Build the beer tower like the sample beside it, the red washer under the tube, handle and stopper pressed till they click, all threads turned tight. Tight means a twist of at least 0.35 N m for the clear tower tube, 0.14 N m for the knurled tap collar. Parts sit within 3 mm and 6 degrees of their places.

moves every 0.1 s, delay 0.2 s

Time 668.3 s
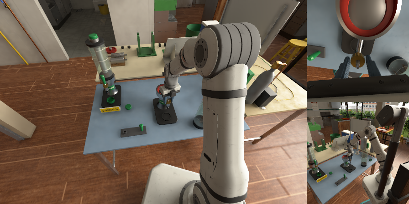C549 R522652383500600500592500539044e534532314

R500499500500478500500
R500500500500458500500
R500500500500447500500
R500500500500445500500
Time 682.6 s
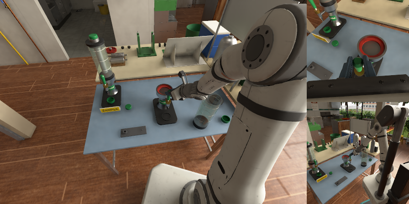C549 R520633386452564560577499563024e546521295

R499508501499500500500
hold
hold
R500504499
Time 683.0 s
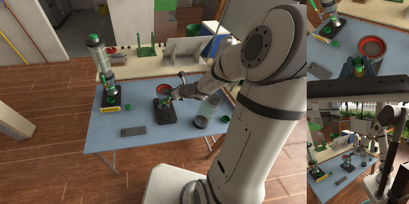C549 R520633386451563560577500564024e546521295

R501501499499500499516
R501500499
hold
R500499499499500500500
R500499500
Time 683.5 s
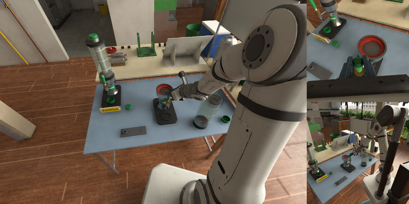C549 R520633385451564560577499564031e546521294

hold
hold
hold
hold
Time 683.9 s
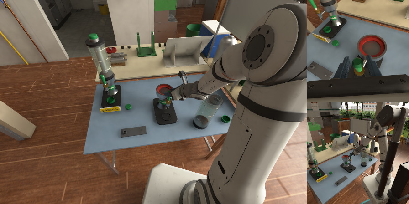C549 R520633385451564559577500564040e546521294

R503495496500501500500
R507490491
R512484485500502500500
R515480483500503500532
R515480487500503500500
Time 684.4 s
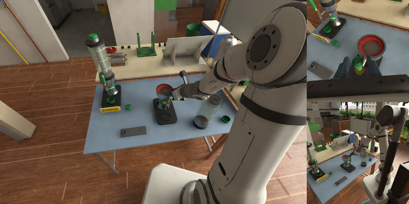C549 R522630383452564560578500563040e547519288

R514480495500503500500
R519478509500504500500
R526475520500505500500
R535475527500507500500
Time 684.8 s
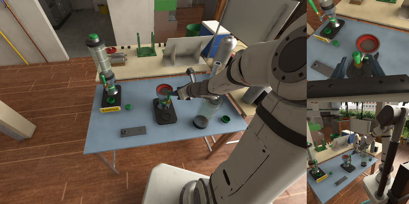C549 R529621379455564562581500559059e548516279

R542479529500508500500
R548485527500509500500
R552490524500510500500
R555496519500510499500
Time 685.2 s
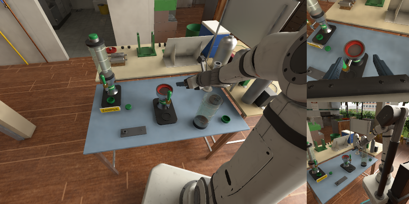C549 R544612390461564566586500551072e551517281

R556501515500509499500
R556507511500509500500
R556512508501509500500
R554518504501509500500
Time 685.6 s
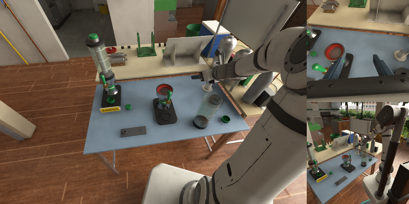C549 R567611397470565570592500539072e558519287

R552523501500508499500
R550527497500507499500
R548530494500507500500
R545534491500506500500
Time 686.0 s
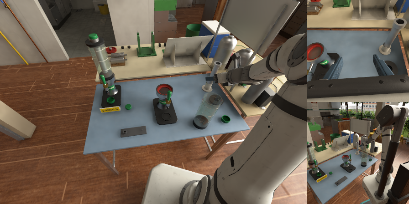C549 R589619399479564574596500528072e567523294

R542537490500506500500
R538540488500506499500
R534542486500505499500
R529545484500505500500
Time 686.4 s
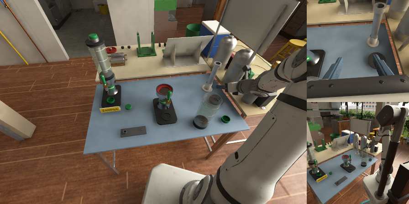C549 R608634395485564575598500519072e579530300

R526547484500504500500
R523549483500504500500
R520549482500504500500
R515550482500503500500
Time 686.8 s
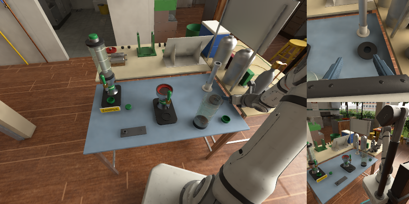C549 R619650390489564576599500514072e588537304

R511550484500502499500
R507545487500502499500
R504537490
R502526494
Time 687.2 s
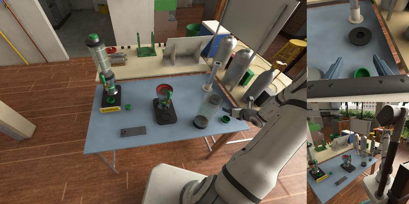C549 R626674382493564576600500510072e603553311

R501516498
R500507500
hold
R499500499
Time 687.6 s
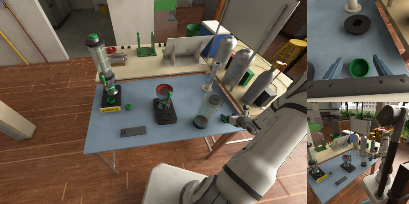C549 R627684380494564576600499509072e607559313

hold
hold
R501502498
R502506496
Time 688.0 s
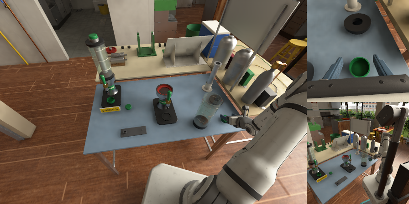C549 R627684380494564576600499509072e607559313

R502511497
R501513499
R500512499
R500509499500500500460
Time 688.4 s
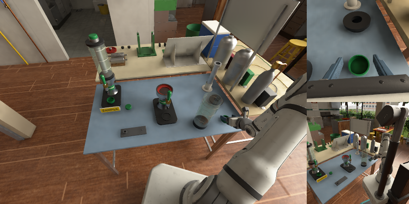C549 R627687379494564576600499509072e609562314

R500505500500500500460
R500503500500500500460
R500501500500500500460
R500500500500500500460
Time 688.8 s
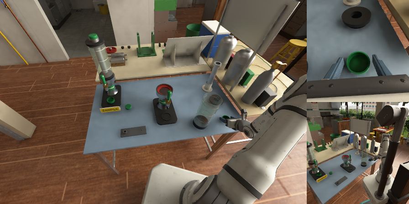C549 R627691379493564576600500509060e610565314

R500500500500500500490
R500500500500500500490
R500500500500500500490
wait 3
R500496500
R499492498
R492490492500497500500
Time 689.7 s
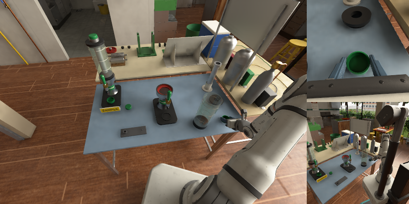C549 R627691378493564576600500509055e610564314

R484490484500493500500
R474490474500489501500
R466490466500486501500
R460491462500484500500
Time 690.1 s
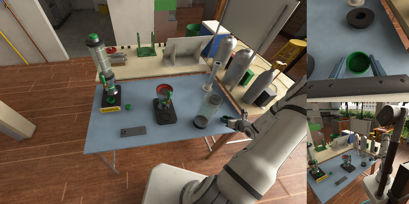C549 R623687374489564576599499515055e609559311

R457492461500484500500
R455494462500484501500
R453495464500484501500
R450497469500485501500
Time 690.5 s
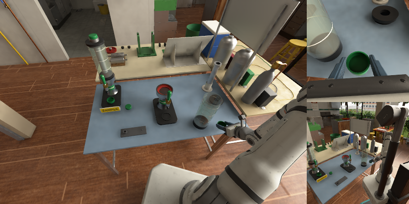C549 R606683358473564572593499536055e608554305

R446498475500485500500
R444499485500487500500
R443498494500489500500
R444497504500491501500
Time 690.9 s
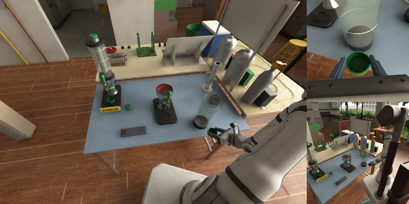C549 R585682346459564564584499555055e605551306

R445496510500493501500
R446494515500495500500
R448493518500497500500
R449493521500497500500
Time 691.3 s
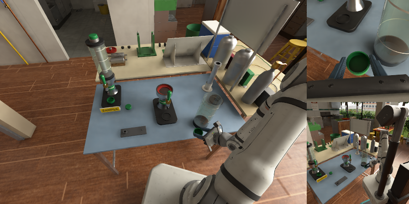C549 R562681348451564559577500564055e591550318

R451495524500497500500
R454497529500496500500
R457500534501496500500
R463503539501496501500
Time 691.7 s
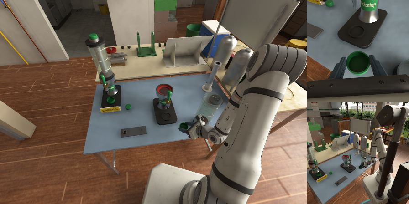C549 R541679358449565556574500567055e569548327

R467506540500496501500
R474507537500497500500
R481507532500498500500
R489506523500498500500
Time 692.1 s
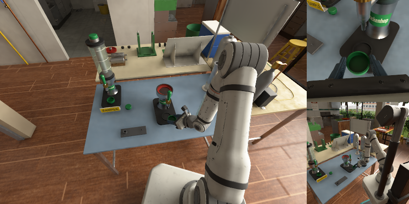C549 R525680374445564553570501572055e555551333

R495505514
R498502506
hold
hold
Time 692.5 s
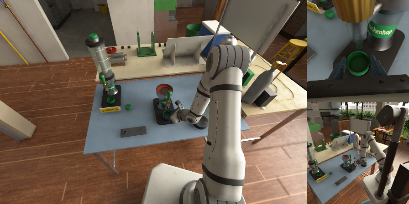C549 R521683382444564552568500573055e552553336

hold
hold
R500500500501500500500
R500501499502500502500
R501503499504500504500
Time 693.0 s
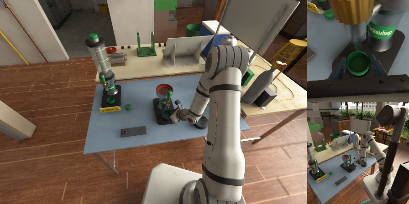C549 R521683382444564552568500573055e552553336

R501503499504500505500
R501503500504500504500
R501503499
R501503499500500500500
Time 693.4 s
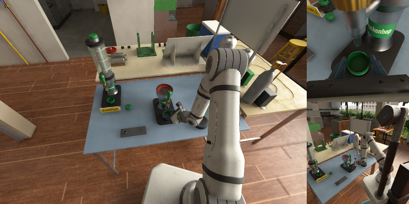C549 R521684382440558555568500573055e555558339

R501503499497500498500
R500503500496500496500
R499503500496500496500
R499504500497500496500
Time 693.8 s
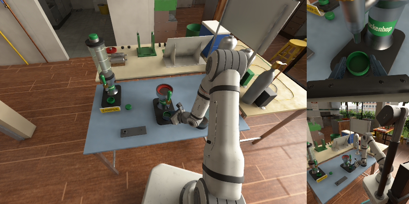C549 R521685382441560554568500573055e555558339

hold
hold
hold
R500499500500500500513
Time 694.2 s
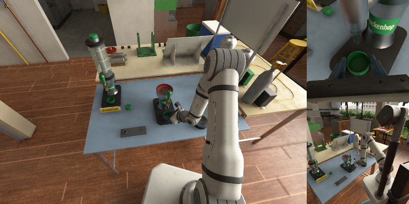C549 R521687382444564552568500573055e553557338

hold
hold
hold
hold
hold
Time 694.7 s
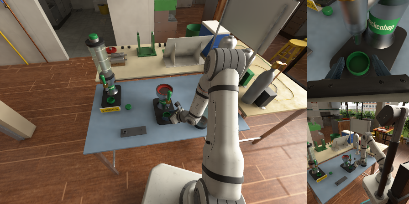C549 R521686382444564552568500573068e553557338

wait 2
R503495497500501500500
R507491493
R511486489500502500500
R512483487500502500540
R509478481499500499540
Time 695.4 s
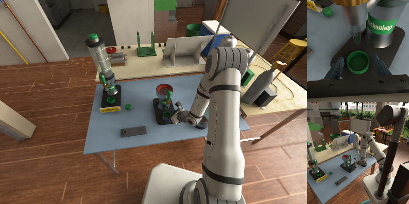C549 R523685381444564553569500573068e554555337

R505473476497496497540
R503466470496494496540
R504462466496493495532
R507460463495493494500
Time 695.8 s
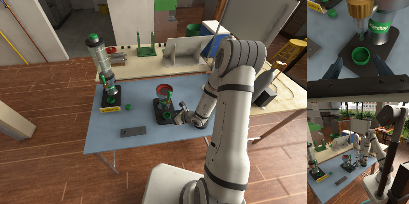C549 R526674372445567550568500574083e556541324

R508459463494492493500
R510459464493491492500
R512459464493490491500
R516460466493490490500
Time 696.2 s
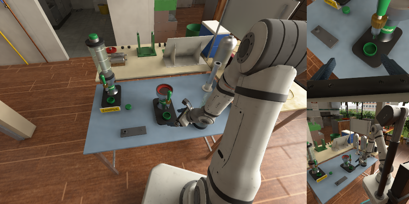C549 R529657357447575540559500580110e554524300

R519460467493490489500
R523460469492491488500
R528460472492492486500
R534461477492494486500
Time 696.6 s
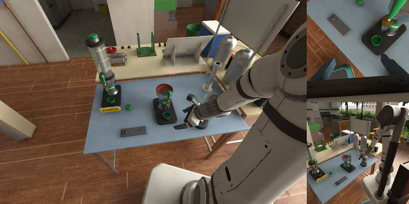C549 R535642344453584527549499587110e550516278

R538463484493496486500
R542467495493498487500
R544473506494500487500
R545482520494500488500
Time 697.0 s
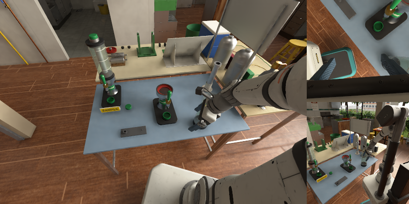C549 R550624334470594514541499591110e544513255

R543490530494498489500
R538498540495496490500
R533504545496495491500
R527509548497494492500
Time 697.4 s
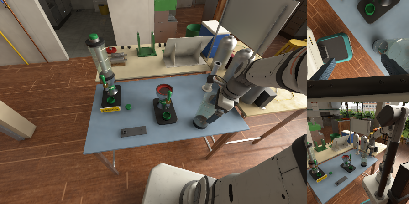C549 R568618343485599506539500592110e548514266

R522512548498493492500
R515514542499494494500
R510514534499495496500
R505512522499496497500
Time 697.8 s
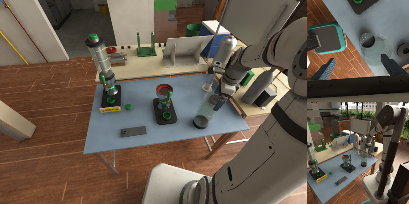C549 R579621362496600501531500595110e555518286

R502510513
R501505505501499499500
R500502501
hold
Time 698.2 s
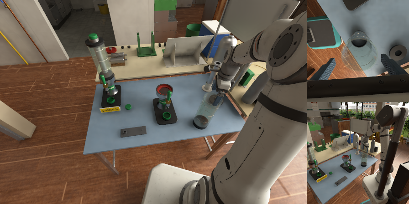C549 R581626370499600499527501596110e557521293

hold
R501506500
R501514501
R500522501
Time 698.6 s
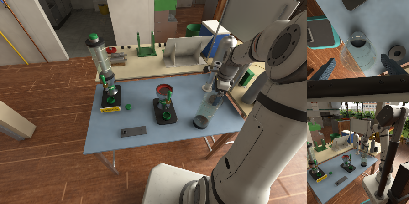C549 R581626370500600500527500596110e557521294

R500525501
R500522499
R500515499500500500460
R500507500500500500460
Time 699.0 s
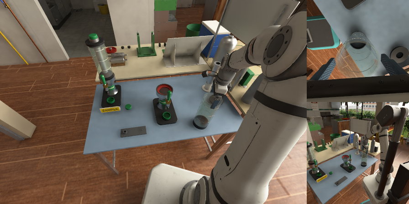C549 R581634371500600500527500596110e558523297

R500502500500500500460
R500500500500500500460
R500500500500500500460
R500500500500500500490
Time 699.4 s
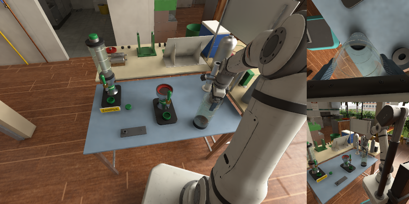C549 R581639370500600500527500596098e558524299

R500500500500500500490
R500500500500500500490
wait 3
R500493500
R499484502500499500500
R496470508500495500500
R492459514500491500500
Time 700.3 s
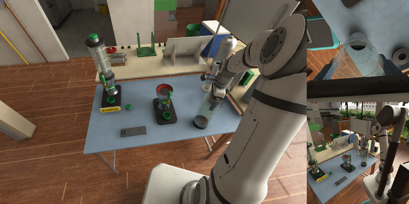C549 R581637370500600500527500596098e558524298

R487453521501488500500
R483452525501485500500
R480455526501482500500
R479459526500481500500
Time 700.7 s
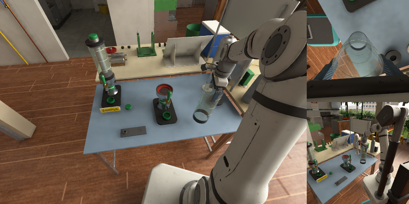C549 R578623376500600500516501599098e556522296

R478463525500481500500
R477467523501480500500
R476471522501480500500
R475474520501480500500
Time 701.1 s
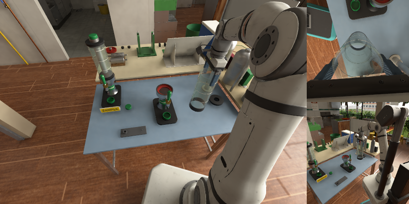C549 R569606386500600499489501599098e552523298

R474477520500481500500
R472478520500481500500
R469480519500480500500
R466482519501480500500
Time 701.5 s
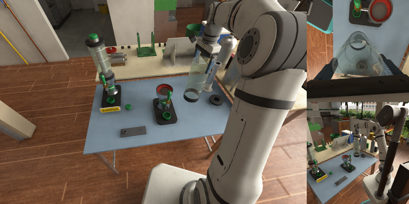C549 R557594396500600499458501591098e548526305

R463485518501480500500
R459488517501481501500
R454492516500481501500
R451496514500481500500
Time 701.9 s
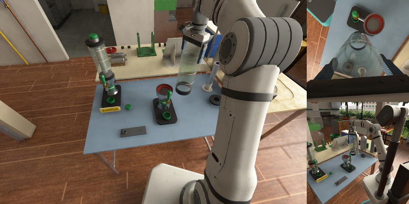C549 R542587404500600500433500575098e543530312

R454502510500483500500
R461508505500487500500
R476511501500492500500
R489512500501496500500
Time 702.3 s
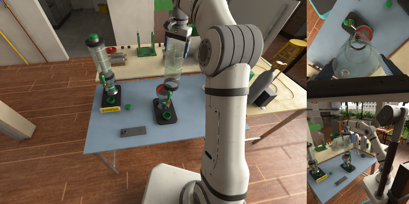C549 R525586409500600500418500557098e537534317

R497510499
R500507499
hold
R500500500
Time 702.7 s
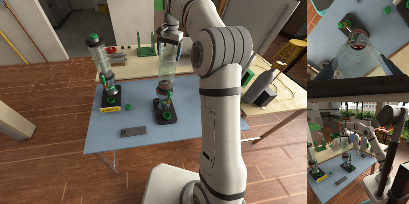C549 R518592409500600501414500551098e534535317

hold
hold
R500500499
R499501499
R498502499
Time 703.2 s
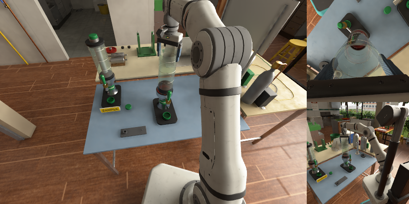C549 R518592409500600500414500551098e534535317

R498503500
R499503500
R500503499
R500503499
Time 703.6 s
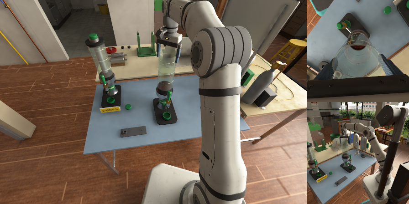C549 R517594409500600500414500551098e534535317

R500504500
R500505501
hold
R500499501
